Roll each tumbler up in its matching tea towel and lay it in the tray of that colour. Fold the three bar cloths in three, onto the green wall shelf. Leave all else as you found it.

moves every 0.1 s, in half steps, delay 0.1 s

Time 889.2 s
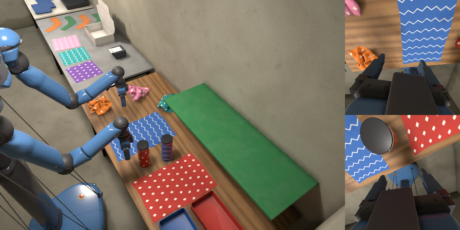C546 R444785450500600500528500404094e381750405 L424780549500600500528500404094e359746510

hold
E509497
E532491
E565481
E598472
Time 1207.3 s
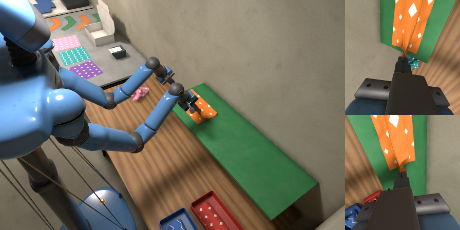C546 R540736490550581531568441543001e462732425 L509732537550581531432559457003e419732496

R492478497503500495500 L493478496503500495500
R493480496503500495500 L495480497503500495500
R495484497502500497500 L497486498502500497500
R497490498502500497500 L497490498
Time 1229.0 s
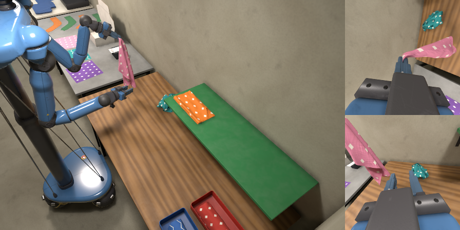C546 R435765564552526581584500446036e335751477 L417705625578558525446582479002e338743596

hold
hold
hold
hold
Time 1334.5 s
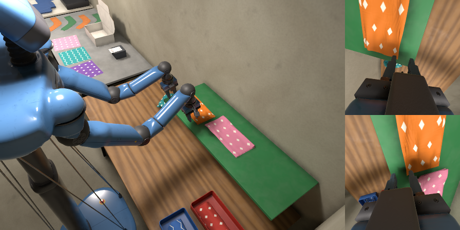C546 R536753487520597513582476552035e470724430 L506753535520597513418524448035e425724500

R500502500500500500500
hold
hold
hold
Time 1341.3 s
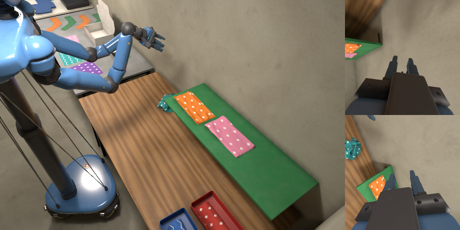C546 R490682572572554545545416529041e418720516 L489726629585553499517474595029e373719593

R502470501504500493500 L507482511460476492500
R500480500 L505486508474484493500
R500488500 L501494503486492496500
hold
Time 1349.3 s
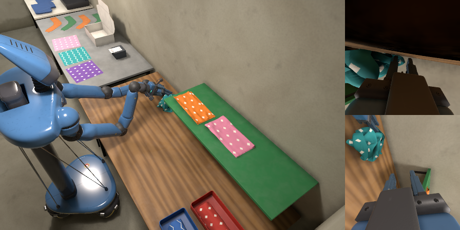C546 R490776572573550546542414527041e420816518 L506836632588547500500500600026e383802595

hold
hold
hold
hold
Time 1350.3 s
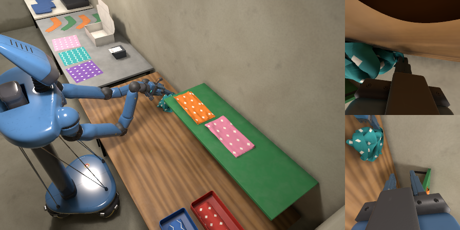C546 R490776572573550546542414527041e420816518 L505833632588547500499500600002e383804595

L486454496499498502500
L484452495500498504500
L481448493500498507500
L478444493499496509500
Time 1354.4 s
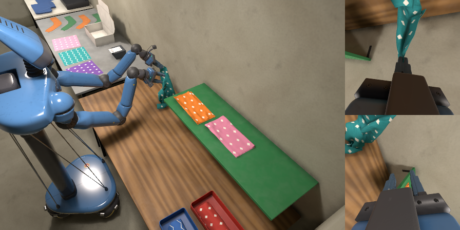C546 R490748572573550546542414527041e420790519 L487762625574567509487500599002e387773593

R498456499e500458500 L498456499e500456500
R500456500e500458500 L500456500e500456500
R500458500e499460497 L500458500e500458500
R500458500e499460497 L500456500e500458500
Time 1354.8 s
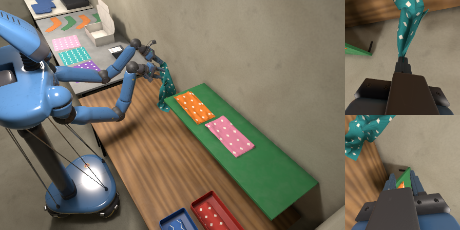C546 R490738572573550546542414527041e420780519 L487752625574567509487500599002e386764593

R498458499e499460497 L498458499e500458500
R498456499e500458500 L498456499e500458500
R500458500e500460500 L498458499e500458500
R500456500e500458500 L500456500e502456501
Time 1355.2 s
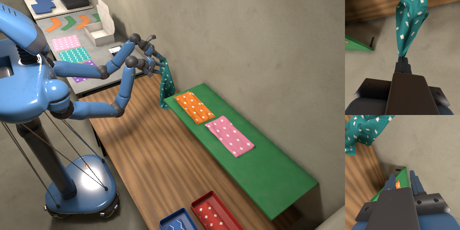C546 R490729572573550546542414527041e420771518 L487743625574567509487500599002e386754593

R500456500e500460500 L500456500e500456500
R498456499e500458500 L500456500e500456500
R498454499e500458500 L498454499e500456500
R498456499e501458498 L498456499e500458500
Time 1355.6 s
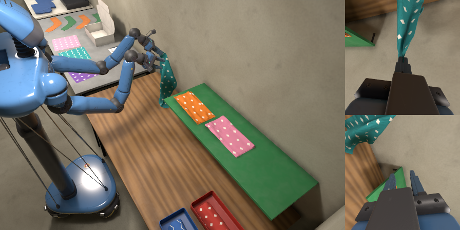C546 R490719572573550546542414527041e420761519 L487733625574567509487500599002e386745593

R500458500e501460498 L498456499e500458500
R500460500e499462497 L500460500e500458500
R500458500e499460497 L500458500e500458500
R498456499e500460500 L500458500e500458500
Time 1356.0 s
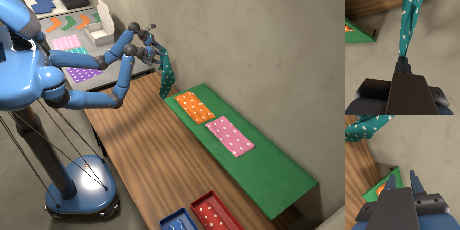C546 R490710572573550546542414527041e420752518 L487724625574567509487500599002e386735593

R498456499e500460500 L498456499e500458500
R500458500e500460500 L498456499e500458500
R500458500e501460498 L500458500e500458500
R498456499e500460500 L500458500e500458500
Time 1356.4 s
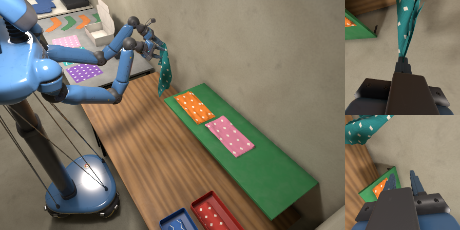C546 R490701572573550546542414527041e420742518 L487715625574567509487500599002e386726593

R498458499e498462499 L498458499e500460500
R500458500e500460500 L498456499e500458500
R500458500e501460498 L500458500e500458500
R498458499e499460497 L500458500e500458500
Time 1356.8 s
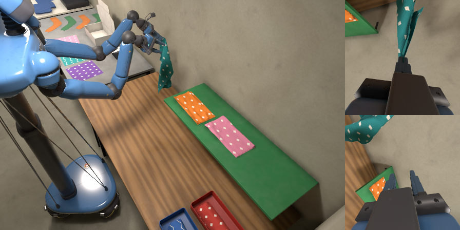C546 R490692572573550546542414527041e420733519 L487705625574567509487500599002e386717593

R498456499e498460499 L498456499e500458500
R500456500e500460500 L498456499e500458500
R500460500e499462497 L500460500e500460500
R498468499e496466495 L500466500e498464499
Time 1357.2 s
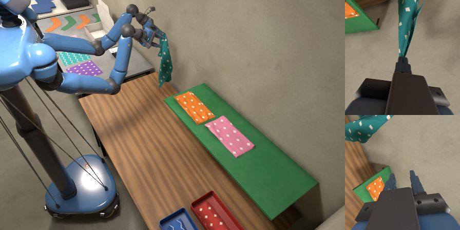C546 R490682572573550546542414527041e420724519 L487696625574567509487500599002e386708593

R498474499e496474495 L498474499e497470498
R500480500e498480496 L498480499e498480499
R500486500e500488500 L500486500
R500492500
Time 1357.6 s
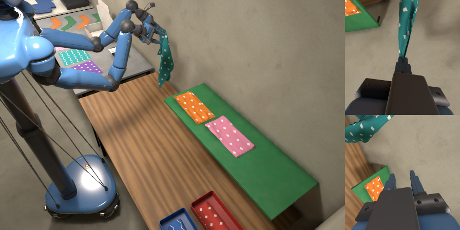C546 R490677572573550546542414527041e420718518 L487691625574567510487500599002e386701593

hold
hold
hold
hold
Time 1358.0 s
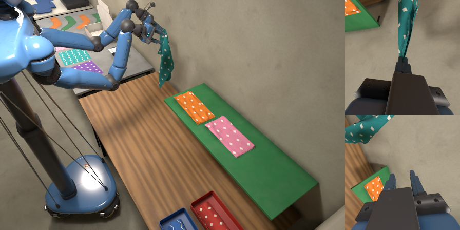C546 R490677572573550546542414527041e420717518 L487691625574567509487500599002e386700593

hold
hold
hold
hold
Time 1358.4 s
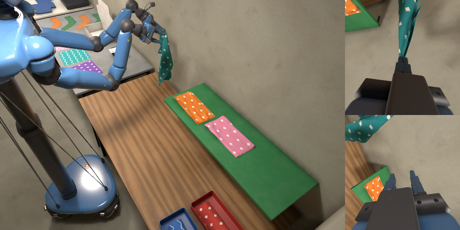C546 R490677572573550546542414527041e420717518 L487691625574567509487500599002e386700593

hold
hold
hold
hold
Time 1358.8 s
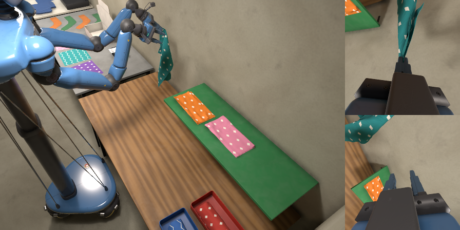C546 R490677572573550546542414527041e420717518 L487691625574567509487500599002e386700593

hold
hold
hold
hold
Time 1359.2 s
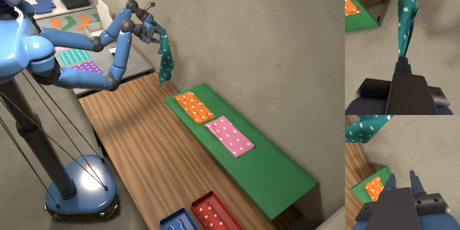C546 R490677572573550546542414527041e420717518 L487691625574567509487500599002e386700593

hold
hold
hold
hold
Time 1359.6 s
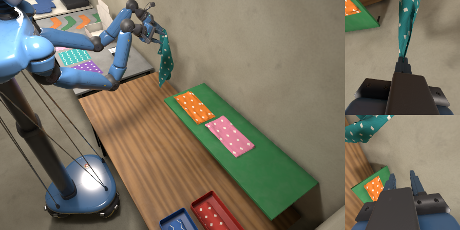C546 R490677572573550546542414527041e420717518 L487691625574567509487500599002e386700593

hold
hold
hold
hold
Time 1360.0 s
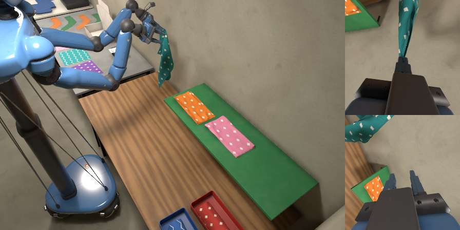C546 R490677572573550546542414527041e420717518 L487691625574567509487500599002e386700593

hold
hold
hold
hold
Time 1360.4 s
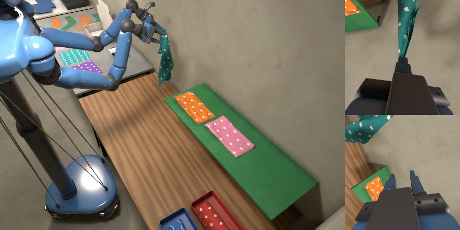C546 R490677572573550546542414527041e420717518 L487691625574567509487500599002e386700593

hold
hold
hold
hold
hold
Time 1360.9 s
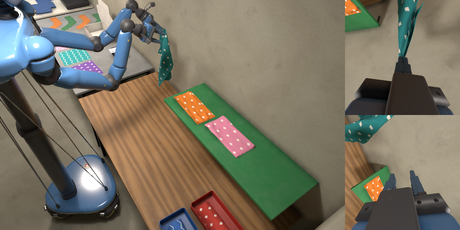C546 R490677572573550546542414527041e420717518 L487691625574567509487500599002e386700593

hold
hold
hold
hold
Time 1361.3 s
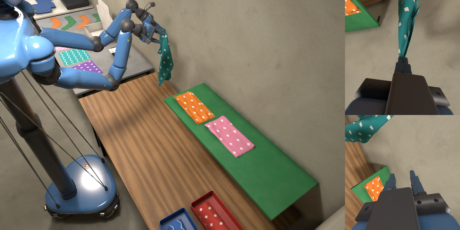C546 R490677572573550546542414527041e420717518 L487691625574567509487500599002e386700593

hold
hold
hold
hold
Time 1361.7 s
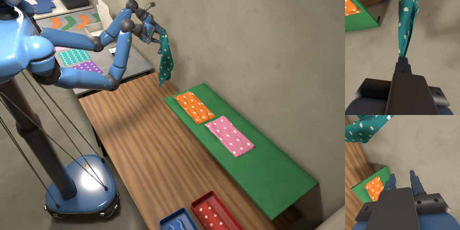C546 R490677572573550546542414527041e420717518 L487691625574567509487500599002e386700593

hold
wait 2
R496506495503502502500 L496502495510506506500
R492514490505504503500 L493508493523510512500
R488524485507504504500 L492512490536514518500
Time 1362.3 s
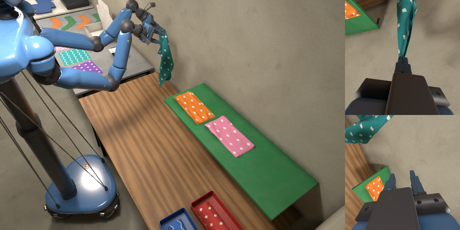C546 R490678572573550546544414525041e420717518 L486691625572569511490495599002e386700592

R486530484508504505497 L491514487543518522500
R487530483508506505500 L490516486546520524500
R487532483507506507500 L489516488548520525500
R485532486507506507500 L489518491546522524500
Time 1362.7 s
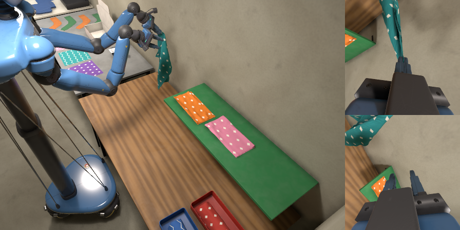C546 R487684568573550546548414519038e416723514 L484695622563574525507463593002e388701587

R485532486509506508500 L489518491542526524500
R485532486510506506500 L489520488534534524500
R485532486508508505500 L489520484529540525500
R486534489507508507500 L487522483526544526500
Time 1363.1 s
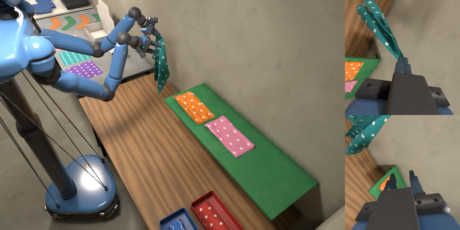C546 R484692565573551546553416510038e413729510 L482699620556576534535442573002e389703582

R486532489507506507500 L487524483525544525500
R486532489507506507500 L489524484525544525500
R486534489509506508500 L489522484525546525500
R486534489510504506500 L489520484525546525500
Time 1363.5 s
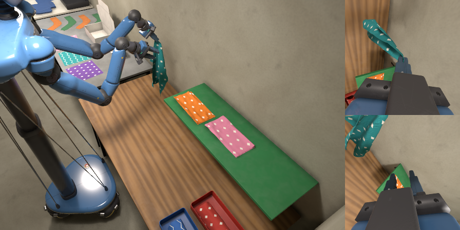C546 R481699563572552545558418502038e408734506 L480704616552580531567440544002e388705580

R486534489510504506500 L487520483525544525500
R485534490511502509500 L489520484526544523500
R485534493511500509500 L490518486525546520500
R484534495512498507500 L489516488523548519500
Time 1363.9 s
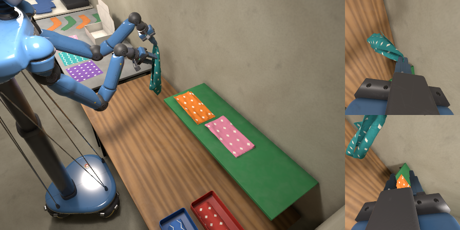C546 R478707561570553548562422494038e403740500 L477709613547583529586449506002e387707579

R483532494512498507500 L488516485523548519500
R484534492512498510500 L488516485523548519500
R484534492512498510500 L490514486523548519500
R484534492512498510500 L491512487523548519500
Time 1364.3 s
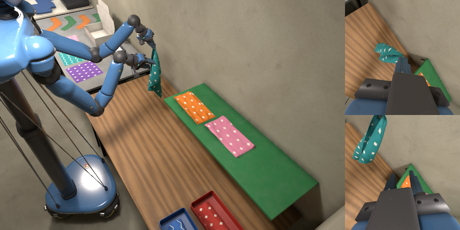C546 R475715559566553554568427488038e398744494 L475713610546585527587464466002e386710577

R485532493512498507500 L491512487523548519500
R485532493512498507500 L491510487523548519500
R485534493512498510500 L492508490524548518500
R487536494512496510500 L493506493524548518500
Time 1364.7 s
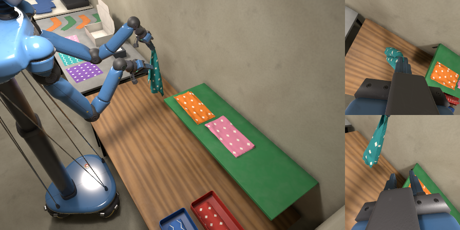C546 R471722558562552560573434482038e393748487 L473715607543586526572485432002e385712576

R487536494512496507500 L494506494523548517500
R486534496512498507500 L497504493524548515500
R486534496512498510500 L497504493524550515500
R489534495512498510500 L494504494524550515500
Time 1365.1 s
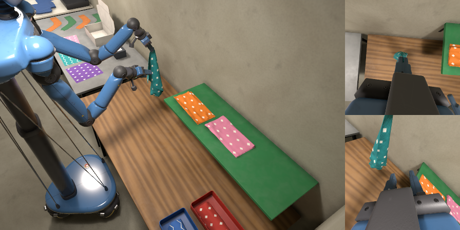C546 R468730557557549566577440478038e387751481 L472717606542587526542507410002e385713575

R490536496514498509500 L496504495524548515500
R491536499514498509500 L496504495524548515500
R492534497514498511500 L498502496524548515500
R491534499514496516500 L499500497526550514500
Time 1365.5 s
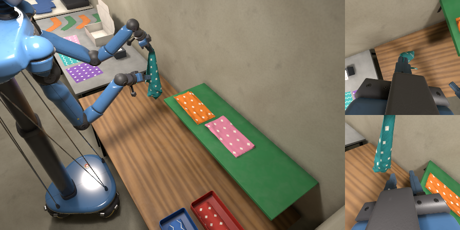C546 R466738556552547571582449474038e381753476 L471718605542587526505527404002e384714575

R492534502513494517500 L499500497526550514500
R492536502513494517500 L499500497524548515500
R492536502514494516500 L501500498523548517500
R491536504514494516500 L501498498524550515500
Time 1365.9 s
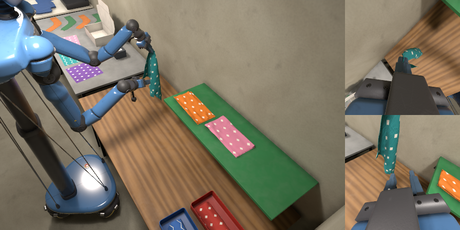C546 R465746556543545578589463472038e378753473 L471718604542587527467542416002e384715574

R490534505513494517500 L499498497524550515500
R491534504513494517500 L498498499524550515500
R491534504513494517500 L500498500524548515500
R490534505514494518500 L500500500524548515500
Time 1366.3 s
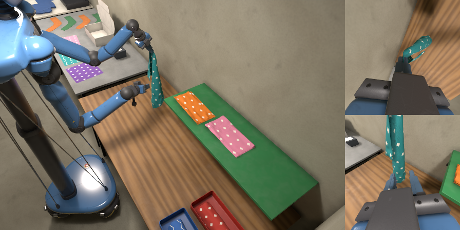C546 R463754557534542584594477474038e376754471 L471718604542587526434549443002e384715574

R491534506514494518500 L501500498524550515500
R491534506513494517500 L501500498524550515500
R491532506512494515500 L500498500525546513500
R492526505510496514500 L498498499520538510500
